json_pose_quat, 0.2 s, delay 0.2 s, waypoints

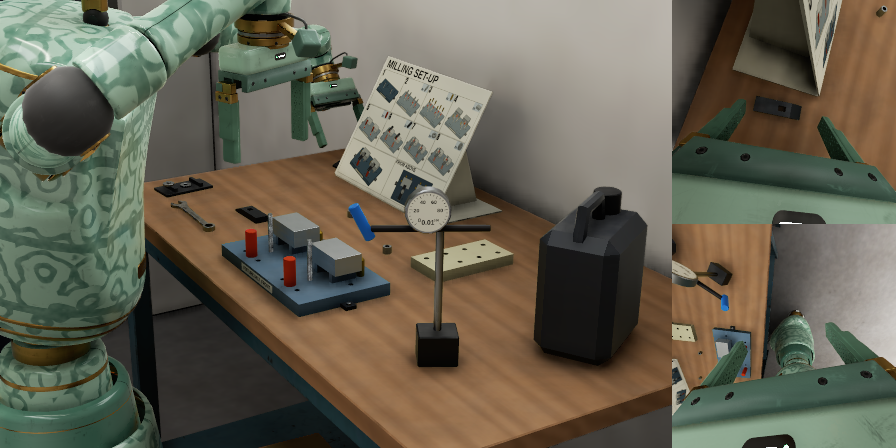R 396 -334 333, -1 0 -100, -61 -79 0, 110. L 463 629 57, 33 -46 -83, -81 -59 1, 101. Base. Camera 525 -1628 716, -3 93 -35, 100 3 -1
{"right": {"position": [0.396, -0.334, 0.333], "rotation": [0.001, -0.947, 0.320, 0.004], "gripper": 0.110}, "left": {"position": [0.463, 0.629, 0.057], "rotation": [0.136, 0.852, -0.433, 0.262], "gripper": 0.101}, "base": [0.000, 0.000, 0.000]}

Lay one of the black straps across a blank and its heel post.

{"right": {"position": [0.397, -0.334, 0.332], "rotation": [0.000, -0.948, 0.318, 0.003]}, "left": {"position": [0.474, 0.624, 0.039]}, "base": [0.000, 0.001, 0.000]}
